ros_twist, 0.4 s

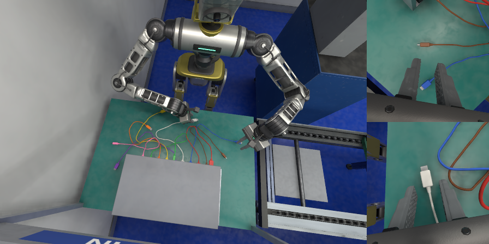R 289 -13 50, -11 45 -89, 97 25 0, 33. L 444 232 192, 19 -29 -94, -82 -57 0, 22. Base. Camera 666 -43 971, -35 -1 -94, -14 99 4

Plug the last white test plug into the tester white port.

right_twist: {linear: {x: -0.002, y: 0.005, z: -0.010}, angular: {x: 0.00, y: 0.00, z: 0.01}}
right_gripper: {position: 0.033}
left_twist: {linear: {x: 0.000, y: 0.000, z: 0.000}, angular: {x: 0.00, y: 0.00, z: 0.00}}
left_gripper: {position: 0.022}
cmd_vel: {linear: {x: 0.000, y: 0.000}, angular: {z: 0.000}}
